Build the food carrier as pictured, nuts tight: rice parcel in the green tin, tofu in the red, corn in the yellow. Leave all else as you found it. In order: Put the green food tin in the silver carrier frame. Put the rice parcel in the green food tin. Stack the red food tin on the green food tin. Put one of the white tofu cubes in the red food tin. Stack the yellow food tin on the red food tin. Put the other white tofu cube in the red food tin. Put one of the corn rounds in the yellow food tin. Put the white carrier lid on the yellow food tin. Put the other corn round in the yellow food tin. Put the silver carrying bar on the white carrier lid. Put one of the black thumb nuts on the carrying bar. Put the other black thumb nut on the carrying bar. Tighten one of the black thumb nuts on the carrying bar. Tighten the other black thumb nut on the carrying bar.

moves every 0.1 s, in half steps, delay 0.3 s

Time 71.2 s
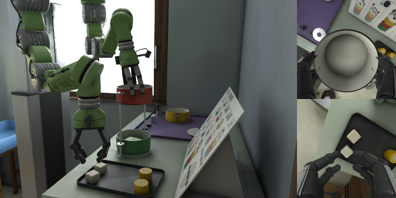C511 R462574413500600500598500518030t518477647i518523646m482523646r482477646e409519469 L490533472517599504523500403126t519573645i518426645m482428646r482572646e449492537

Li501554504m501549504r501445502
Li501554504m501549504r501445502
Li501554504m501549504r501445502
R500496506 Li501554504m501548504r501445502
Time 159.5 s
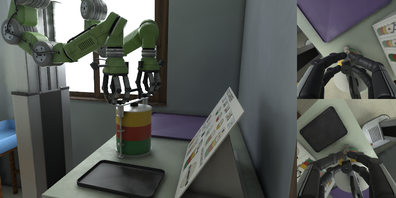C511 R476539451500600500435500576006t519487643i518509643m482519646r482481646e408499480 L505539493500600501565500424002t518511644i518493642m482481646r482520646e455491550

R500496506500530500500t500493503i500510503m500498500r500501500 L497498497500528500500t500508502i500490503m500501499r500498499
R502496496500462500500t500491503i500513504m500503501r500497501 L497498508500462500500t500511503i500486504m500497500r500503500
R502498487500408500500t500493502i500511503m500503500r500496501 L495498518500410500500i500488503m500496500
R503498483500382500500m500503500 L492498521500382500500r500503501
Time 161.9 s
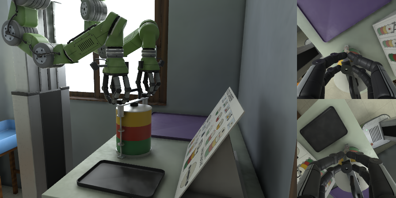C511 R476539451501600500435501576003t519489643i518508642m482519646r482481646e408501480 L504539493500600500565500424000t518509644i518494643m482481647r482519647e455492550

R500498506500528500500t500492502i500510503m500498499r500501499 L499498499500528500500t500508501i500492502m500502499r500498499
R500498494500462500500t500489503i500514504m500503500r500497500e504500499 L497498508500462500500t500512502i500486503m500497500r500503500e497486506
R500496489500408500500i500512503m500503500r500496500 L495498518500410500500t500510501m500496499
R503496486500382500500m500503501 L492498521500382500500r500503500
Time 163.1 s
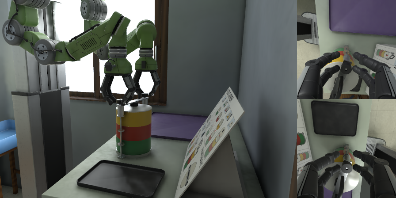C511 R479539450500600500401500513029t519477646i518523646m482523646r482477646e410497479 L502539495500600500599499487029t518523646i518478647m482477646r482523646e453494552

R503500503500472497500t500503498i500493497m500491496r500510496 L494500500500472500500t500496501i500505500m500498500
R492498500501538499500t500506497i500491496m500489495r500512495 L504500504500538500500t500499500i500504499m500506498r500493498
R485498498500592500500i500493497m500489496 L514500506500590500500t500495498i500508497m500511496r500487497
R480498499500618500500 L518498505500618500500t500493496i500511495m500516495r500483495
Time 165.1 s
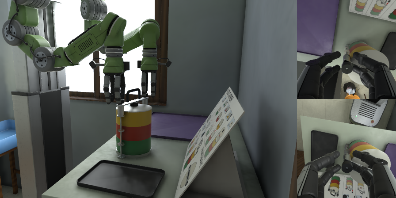C511 R475539455500600500510500600028t519478646i518522647m482523647r482477647e408504481 L505538490500600500490500400028t518522647i518478646m482477647r482523647e456487548

R505500485500382500500 L492500521500380500500
R506500486500376500500 L488500519500376500500
R509498489500376500500 L485498516500376500500
R513498491499376499500 L484500512500378500500
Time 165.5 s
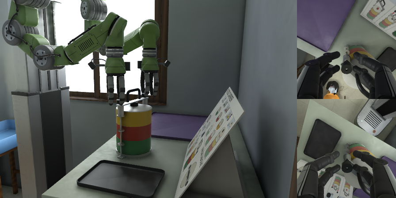C511 R475539453500600500466500594029t519477646i518523647m482523647r482477646e408503481 L505539492500600500534500406029t518523646i518477646m482477647r482523646e455489549

R516498493499376499500 L483500508501378501500
R517498498499376499500t500502500i500497500m500497500r500503500 L480500505501376501500t500497500i500502500m500503500r500498500
R517498503500378500500t500508500i500492500m500492500r500508500 L480498499500376500500t500492500i500508500m500508500r500492500
R515498508500384500500t500501500i500498500m500498500r500502500 L480498496500384500500t500497500i500502500m500503500r500498500e496514498
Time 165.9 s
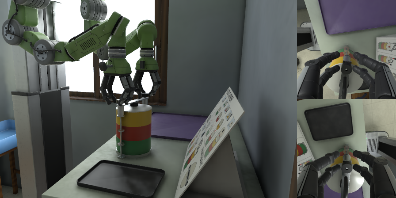C511 R478539450500600500406500534029t519477646i518523647m482523647r482477646e409498480 L502539494500600500594499466029t518523646i518477646m482477647r482523646e453494551

R508498506501422499500t500503499i500494498m500494498r500506498 L487498498500422500500t500497499i500506499m500507498r500494499
R503498503500472497500t500505498i500491496m500489496r500511496 L494500500501472501500t500496497i500508496m500511495r500490496
R493498498499538499500t500507497i500490496m500487495r500512495 L506500503500538500500t500494497i500511496m500514495r500487495
R486498497500592500500m500488496 L514498506500590500500
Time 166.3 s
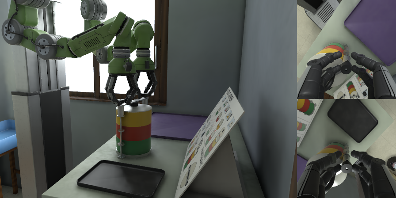C511 R482539451499600500412499453021t519481646i518518647m482521647r482480647e412493479 L499539494500600500588500547020t518518646i518482646m482479647r482521647e452499552

R480498499500618500500 L517498506500618500500i500504499
R480498502500624500500 L517498501500624500500i500501500
R481498506500624500500 L516498496500624500500
R481498509500624500500 L516498493500624500500
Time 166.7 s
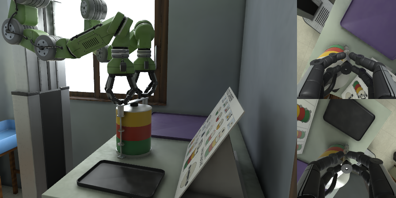C511 R480539450500600500401500486005t519488644i518509643m482519646r482481646e411494479 L500539495500600500599500514004t518512643i518492643m482480646r482519646e452497552

R485498514500624500500 L513498491497624500500
R488498517501624501500 L508498488497624500500
R491498519501624501500 L505498485499624499500
R495496518500616500500 L502498485500618500500r500488496
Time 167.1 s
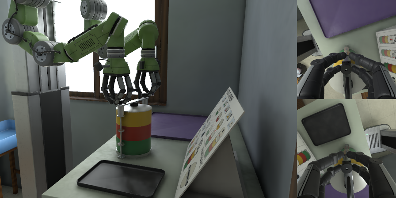C511 R476539451501600500426501567004t519488643i518508642m482519646r482481646e408499480 L504539493500600501574501433004t518512643i518492643m482481646r482519646e454492550

R497496514500578500500t500497501i500504501m500492497r500507498 L499498490500580500500t500502501i500496501m500508497r500491497
R500498506500530500500t500493502i500510503m500498499r500501499 L497498500499528499500t500507502i500490503m500501499r500498499
R500498494500462500500t500490503i500514504m500503500r500497501 L495496510499462499500t500511503i500486503m500496500r500502500
R500498489500408500500m500503500r500496501 L495498518500408500500i500489503r500503501
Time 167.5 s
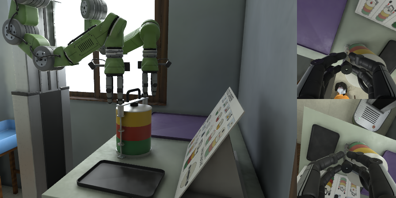C511 R475539454500600500500500600004t519488643i518508642m482520646r482481646e407503481 L506539490500600500499500400004t518512643i518492643m482481646r482520646e456488548

R503498486500382500500r500496501 L494500520500382500500m500496500
R506498486500376500500r500498500 L489500518500376500500i500497501m500498501
R510498488500376500500t500499500 L487498515500376500500
R513498491499376499500i500501500 L484500512500376500500
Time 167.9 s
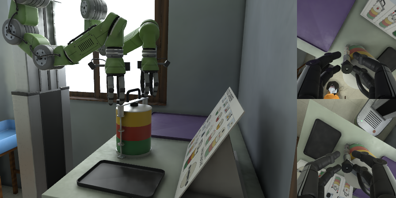C511 R475539453500600500466500594027t519478646i518521646m482523646r482478647e408502481 L505539492500600500534500406027t518522646i518479646m482478646r482523647e455489549

R516498493499376499500 L480500508500376500500m500501500
R517498498499376499500t500502500i500498500m500498500r500503500 L480498505501376501500t500498500i500503500m500504500r500496500
R517498503500378500500t500508500i500492500m500492500r500508500 L480498502501378501500t500492500i500509500m500509500r500491500
R515498508500386500500t500504500i500498500m500497500r500503500 L482498498500384500500t500498500i500502499m500503499r500497499
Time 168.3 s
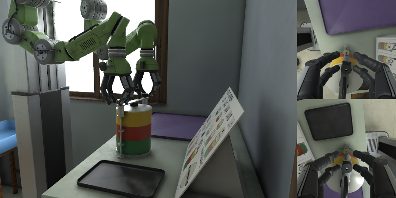C511 R478539450500600500406500533029t519477646i518522646m482523646r482477646e409497480 L503539494501600500594499466029t518523646i518477647m482476647r482523647e454494551

R511498506501422499500t500503499i500495498m500495498r500506498 L486500497500422500500t500497499i500506498m500507497r500494497
R503498503500470497500t500504498i500492496m500490496r500510496 L496500498500472500500t500496497i500508496m500512495r500489495
R493498498499538499500t500505497i500490496m500488495r500512495 L506498503499538501500t500493497i500510496m500514495r500487495
R483498497500592500500m500488496 L514498506499590501500t500495498
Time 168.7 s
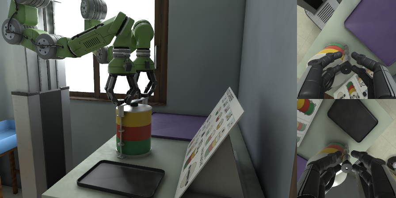C511 R481539451499600500412499453020t519482646i518518646m482521647r482480647e412492479 L499539494500600500588499547020t518518646i518482646m482479647r482520647e452499551

R480498499500618500500 L515498505500618500500i500503499r500488496
R480498502500624500500 L517498501499624499500
R481498506500624500500 L516498496499624499500
R481498509500624500500 L514496495499624499500
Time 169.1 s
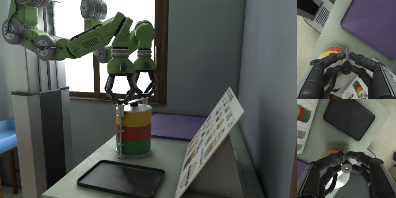C511 R480539450500600500401500486006t519487643i518509642m482519646r482481646e411494479 L500539495499600500599501514005t518512643i518492642m482480646r482519646e453498551

R484498515500624500500 L512498489500624500500
R488498517501624501500 L509498486500624500500
R491498519501624501500 L505496485499624499500
R495496518500616500500 L501498486499616499500t500501500m500512496
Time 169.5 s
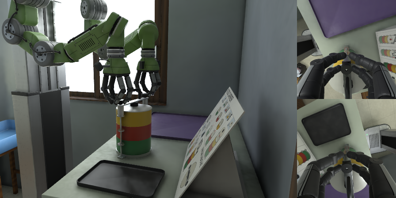C511 R476539451501600500426501567005t519487643i518508642m482520646r482481646e408499480 L504539493500600500574500433004t518512643i518492642m482481646r482520646e454493551

R497496514500578500500t500498502i500503502m500492498r500507498 L497498491500580500500t500503501i500497501m500508497r500491497
R498498507500528500500t500493503i500510504m500499500r500501500 L496496498500530500500t500507502i500490503m500501499r500498499
R499498496500462500500t500491503i500514504m500503501r500496501 L497498508499462501500t500509503i500486504m500496500r500503500
R500498489500410500500t500492502 L495498518499408501500t500508502m500496500
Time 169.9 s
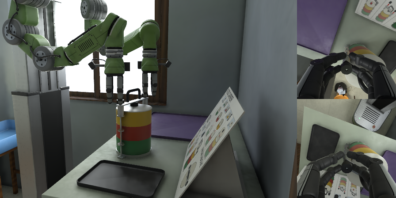C511 R475539454500600500492500600005t519487643i518508642m482520646r482481646e407503481 L506539490500600500508500400004t518512643i518492642m482481646r482520646e456489548

R503498483500382500500m500503500r500497500 L492498521500382500500m500497500r500503500
R508498485500376500500t500498500 L489500518501376499500
R510500488500376500500m500501500 L487500515500376500500
R513500491500378500500 L484500512500376500500
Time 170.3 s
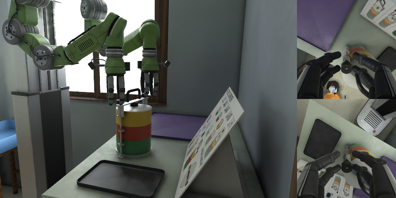C511 R475539453500600500466500594027t519478647i518521646m482522647r482478647e408502481 L505539492500600500533500406027t518522646i518479646m482478646r482523646e456490549

R516498493499376499500 L481500509501376501500r500499500
R517496498499376499500t500503500i500498500m500497500r500502500 L480500505501376501500t500498500i500502500m500502500r500498500
R517498503500376497500t500508500i500492500m500491500r500508500 L480498499500376500500t500492500i500508500m500508500r500492500
R515498508501384499500t500504500i500498500m500497500r500503500 L482498498500384500500t500494500i500505500m500506500r500494500
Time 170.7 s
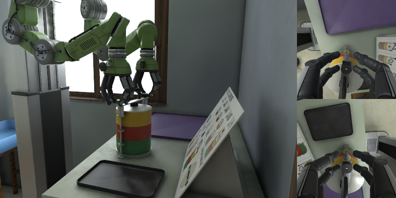C511 R478539450499600500406499534030t519477647i518522646m482524647r482477646e409497480 L503539494500600500594500466029t518523646i518478646m482477646r482524646e454495551

R510498507500422500500t500503499i500494498m500493498r500506498 L487498498500422500500t500497499i500505499m500506499r500495499
R503498503499472499500t500504497i500491496m500489495r500510496 L494498500500472500500t500497498i500507497m500510496r500491496
R493498498499538499500t500506497i500489496m500487495r500513495 L506500503500538500500t500495497i500510496m500512495r500488495
R485498498500592500500r500512496 L512498508500592500500m500512495
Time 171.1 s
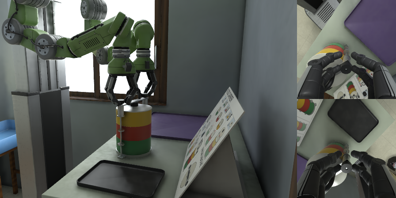C511 R481539450500600501412500453020t519482647i518518646m482520647r482479647e412493479 L499539494500600500588500547018t518517646i518483646m482479647r482520647e452500551

R480498499500618500500 L517498506500618500500i500504498
R480498502500624500500i500499500 L517498501500624500500
R481496506500624500500 L516498496500624500500
R481496509500624500500 L514498495500624500500
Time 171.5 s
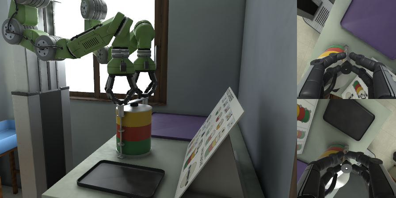C511 R480539450500600500401500486004t519488644i518508642m482519646r482481646e411494479 L500539495500600500599500514004t518513643i518492643m482480646r482519646e453499551

R485498514500624500500 L513498491499624499500
R488498517500624500500 L509496486499624499500
R491496519500624500500 L505496485499624499500
R495496518501616501500 L502498485500616500500
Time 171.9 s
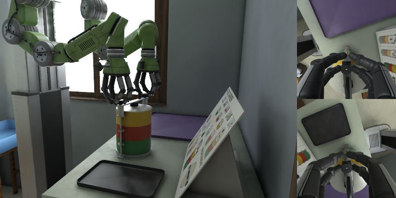C511 R476539451500600500426500568003t519488643i518508643m482519646r482481646e408499480 L504539493500600501574501432003t518512643i518493642m482481646r482519646e455494550

R498498513501578501500t500497501i500504501m500492497r500508497 L500498492499578501500t500503502i500496502m500507498r500492498
R498498507500536500500t500493502i500510503m500498499r500501499 L497496497499536501500t500507503i500489504m500501500r500499500
R498496504500510500500t500490503i500514504m500503500r500497501 L497496503499510499500t500510503i500486504m500497501r500503501
R499498501500502500500t500492502i500512503m500503500r500496501 L497498503i500488503m500496501r500503501
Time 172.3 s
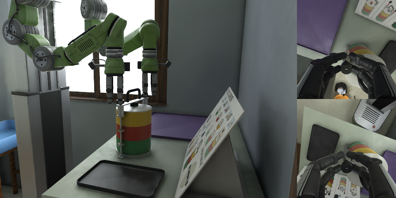C511 R475539454500600500500500600003t519488643i518508643m482519646r482481646e408504481 L506539490500600501500501400003t518512643i518493642m482481646r482519646e456489548

R499498501m500503500 L497498503500500500500r500503500
Lm500498500
Rm500501500 Lr500501500
R497500500500492500500 L500500503500492500500
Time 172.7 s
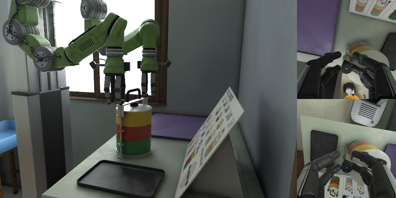C511 R475539455500600500509500600027t519478646i518521646m482522646r482478647e408504481 L505539490500600500491500400027t518522647i518479646m482478647r482522647e456489548

R497500494500452500500m500499500 L498500510500452500500r500499500
R500500489500406500500 L495500515500406500500
R505500485500382500500 L492500518500382500500
R508498485500376500500 L489500518500376500500
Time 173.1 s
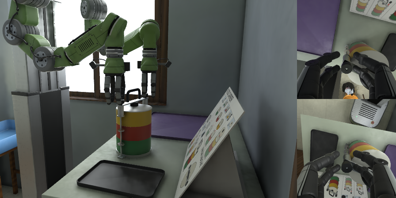C511 R475539454500600500504500600029t519477646i518523647m482524646r482477647e408504481 L505539490500600500496500400029t518523647i518477647m482477647r482524647e456489548

R510498488499376499500 L487500515500376500500
R514498492499378499500 L484500512500378500500
R516498496500378500500 L481500509500378500500
R516498499500376500500t500502500i500497500m500498500r500503500 L480500505501376501500t500497500i500503500m500503500r500497500
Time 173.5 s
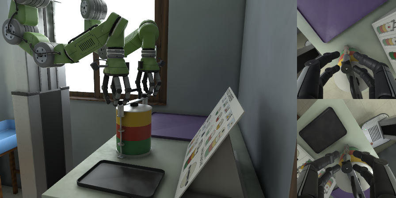C511 R476539451499600500437499578029t519477646i518523647m482523646r482477647e409500480 L504539493500600500563500422029t518523647i518477647m482477647r482523647e455493550

R517498503501376499500t500508500i500492500m500492500r500509500 L480498499501376501500t500492500i500509500m500509500r500491500
R515498505500384497500t500501500i500498500m500498500r500503499 L482498498500384500500t500499499i500503499m500502499r500497499
R510498505499422499500t500503499i500494498m500494498r500507497 L487500498500422500500t500497499i500506498m500506498r500493498
R501498504499472499500t500504497i500491496m500489495r500511495 L494500500500472500500t500495497i500508496m500511495r500488495
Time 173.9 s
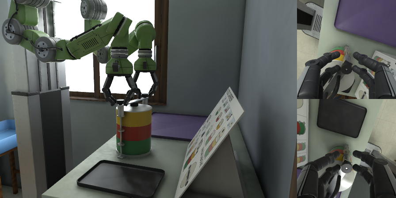C511 R480539450499600500400499490027t519479646i518522647m482522646r482478647e411495479 L500539494500600500600500510026t518521647i518478647m482478647r482522647e453498551

R493498501500538500500t500507497i500490496m500488495r500513495 L504498504500538500500t500493497i500510496m500513495r500487495
R485498498500592500500m500488496 L511498506500592500500t500495498m500512496
R480498499500618500500t500502500i500497499 L515498505500618500500i500503499
R479498503500624500500 L517498501500624500500
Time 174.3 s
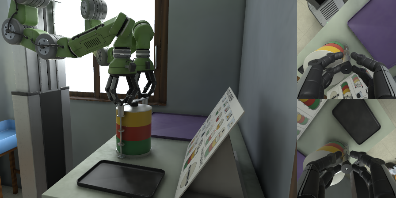C511 R482539451500600500413500450012t519484645i518513644m482520646r482481646e412492479 L499539494500600500587500550011t518515645i518487644m482481646r482519646e452501551

R480496508500624500500 L517496498500624500500
R483496511500624500500 L514496495500624500500
R485498514500624500500 L513498491499624499500
R488498517500624500500 L510498488497624500500
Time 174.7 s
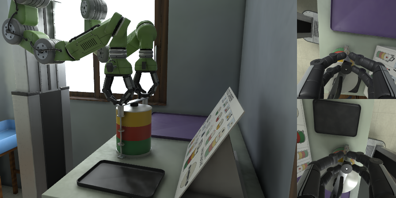C511 R478539450500600500404500530005t519488644i518508642m482519646r482481646e410497479 L502539494500600500595500470003t518512643i518492642m482481646r482519646e454497551

R491496519500624500500 L506496486499624501500
R495496518500616500500 L502496485500616500500
R498498513500578500500t500497500i500504501m500492497r500508497 L499498490499578499500t500503501i500497501m500508497r500492497
R500496506500528500500t500493502i500510503m500498499r500501499 L499498499499528499500t500508502i500490503m500502499r500499499
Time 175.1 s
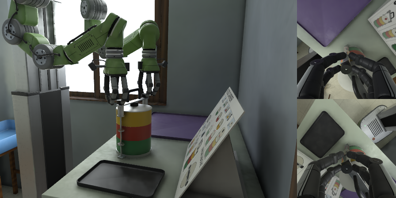C511 R475539453500600500462500593005t519487644i518508642m482519646r482481646e408502481 L505539492500600500538500407003t518512643i518492642m482481646r482519646e455492549

R500496497500462500500t500490503i500514504m500503501r500496501 L498496510499462499500t500510503i500486504m500497500r500503500
R500498489500408500500 L497496517500410500500t500508502i500488503r500503500
R505500485500382500500m500503501r500497501 L494498520500382500500m500497501r500503501
R508500485500376500500m500502500 L489500518500376500500
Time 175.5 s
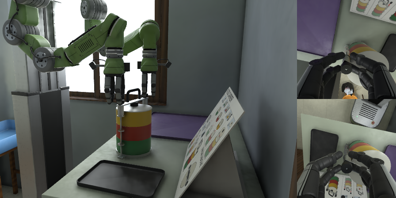C511 R475539454500600500503500600015t519483645i518514644m482520646r482480646e408504481 L505539490500600500497500400014t518517645i518486644m482480646r482520646e456489548

R510498488500376500500m500501500r500499500 L485500516500376500500r500501500
R512498492500376500500 L483500514500376500500
R514498495499378499500 L481500509500376500500
R517498498499378499500t500504500i500498500m500496500r500504500 L480500505500376500500t500498500i500502500m500504499r500497500
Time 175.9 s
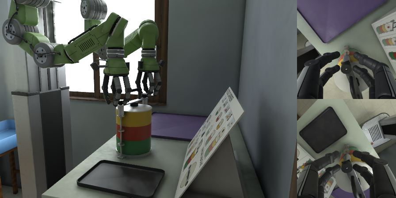C511 R476539451500600500429500570029t519477647i518522646m482523647r482477647e408500480 L504539493501600500571499429029t518523646i518477646m482477647r482523647e455494550

R517498503500376500500t500509500i500492500m500491500r500509500 L480498499501376501500t500492500i500508500m500509499r500491500
R515498505500384500500t500503499i500497499m500496499r500503499 L483498497500384503500t500496500i500503500m500503499r500497500
R510498505500422497500t500504498i500493498m500492497r500508497 L489500497499422501500t500497499i500505498m500506498r500495498
R503498503500472497500t500505497i500490496m500488495r500512495 L494500500500472500500t500497498i500508497m500511496r500490496
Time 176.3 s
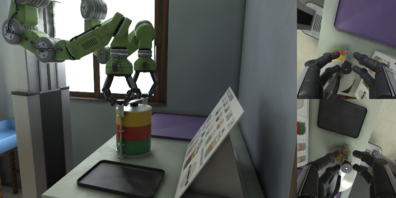C511 R480539450500600500400500491026t519479647i518522646m482522647r482478647e410495479 L501539495501600500600499510027t518521646i518478646m482478647r482522647e453499551

R493498501500538500500t500507497i500490496m500487495r500514495 L504498504500538500500t500495497i500510496m500514495r500488495
R485498498500590500500m500487495 L511498506500592500500r500489496
R480498499500618500500i500497499 L517498506500618500500t500498499i500503499
R479498503500624500500i500499500 L518498502499624499500
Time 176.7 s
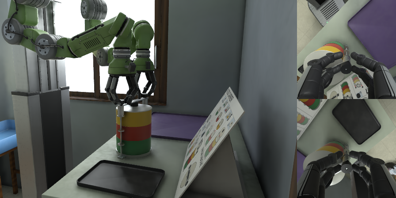C511 R482539450500600500413500450009t519486645i518512644m482519646r482480646e412493479 L499539494500600500587500550013t518516645i518486644m482480646r482519646e453502551

R480496508500624500500 L517498498499624499500
R483496511500624500500 L514496495499624499500
R485498514500624500500 L513496491500624500500
R488498517501624501500 L510498488500624500500m500512496
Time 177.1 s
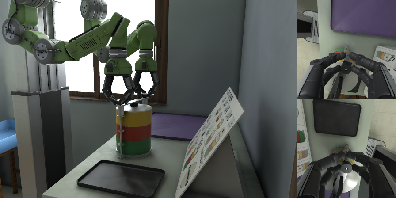C511 R478539450500600500404500530002t519490643i518507642m482519646r482481646e410497480 L502539494500600500595500470005t518513643i518491643m482480646r482519646e454498551

R491496519501624501500 L506498486499624499500
R495496518500616500500t500499501r500512496 L503498486497616500500
R497498514500578500500t500497501i500504501m500491497r500509497 L500498492499578499500t500502501i500497501m500508497r500492497
R498498507500528500500t500492502i500511503m500498499r500502499 L499496499499528499500t500507503i500491503m500502500r500499500
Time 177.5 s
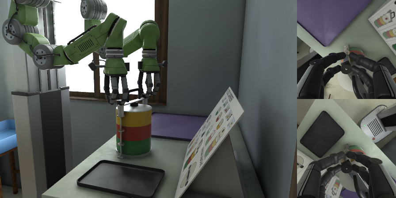C511 R475539453500600500462500593002t519490643i518507642m482519646r482481646e408502481 L505539492500600501538501407005t518513643i518491643m482481646r482519646e456493549

R499496496500462500500t500489503i500515504m500503500r500497500 L497498508500462500500t500510503i500487504m500497501r500503501
R502496487500408500500t500491502m500504500r500496500 L497498517500408500500i500489503m500496501r500503501
R503498483500382500500 L494498520500382500500r500503500
R506500486500376500500 L489500518500376500500m500498500
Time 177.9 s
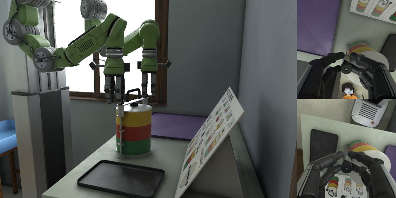C511 R475539455500600500503500600013t519484645i518514644m482520646r482480646e408505481 L505539490500600500496500400015t518517645i518486644m482480646r482520646e456490548

R509500489500376500500 L487500515500376500500r500501500
R513498491500376500500 L483500514500376500500
R516498493499378499500 L481498509500376500500
R517498498499376499500t500502500i500498500m500498500r500502500 L480498505500376500500t500497500i500503500m500503500r500497500
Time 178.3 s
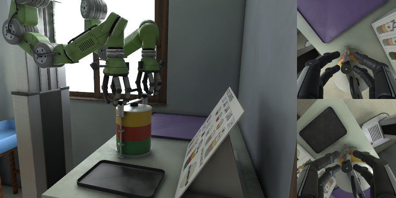C511 R476539452500600500437500578029t519478646i518522646m482523646r482477646e408500480 L505539493500600500562500422029t518523647i518478647m482477647r482523647e455494550

R517498503499376499500t500508500i500493500m500492500r500508500 L480498499501376501500t500492500i500508500m500509500r500491500
R517498506500384500500t500503500i500498500m500497500r500503500 L480500496500384503500t500499499i500502499m500503499r500497499
R508498506500422500500t500503499i500494498m500494498r500506498 L487500498500422500500t500497499i500506498m500507498r500493498
R501498504501472499500t500504498i500491497m500490496r500510496 L494500500500472500500t500495497i500509496m500512495r500489495
